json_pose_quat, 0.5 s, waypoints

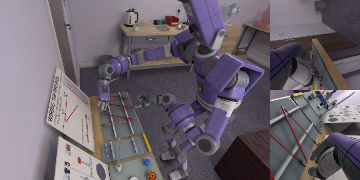R 629 -78 55, 31 0 -95, 1 100 0, 17, tips 15 31 124, 24 62 126, 6 63 126, -10 40 66. L 417 -74 34, 84 -4 -53, 4 100 0, 0, tips 15 -38 124, 17 -51 126, 6 -44 71, -10 -40 62. Base. Camera 671 625 710, -26 -76 -60, -96 28 7
{"right": {"position": [0.629, -0.078, 0.055], "rotation": [0.159, 0.006, 0.987, -0.001], "gripper": 0.017, "thumb": [0.015, 0.031, 0.124], "index": [0.024, 0.062, 0.126], "middle": [0.006, 0.063, 0.126], "ring": [-0.010, 0.040, 0.066]}, "left": {"position": [0.417, -0.074, 0.034], "rotation": [0.482, 0.019, 0.876, -0.011], "gripper": 0.000, "thumb": [0.015, -0.038, 0.124], "index": [0.017, -0.051, 0.126], "middle": [0.006, -0.044, 0.071], "ring": [-0.010, -0.040, 0.062]}, "base": [0.000, 0.000, 0.000]}

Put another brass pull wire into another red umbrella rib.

{"right": {"position": [0.629, -0.078, 0.056], "rotation": [0.157, 0.007, 0.988, -0.001], "index": [0.024, 0.063, 0.126], "ring": [-0.010, 0.041, 0.065]}, "left": {"position": [0.416, -0.076, 0.034], "thumb": [0.015, -0.041, 0.124], "index": [0.017, -0.049, 0.125], "ring": [-0.010, -0.040, 0.064]}}
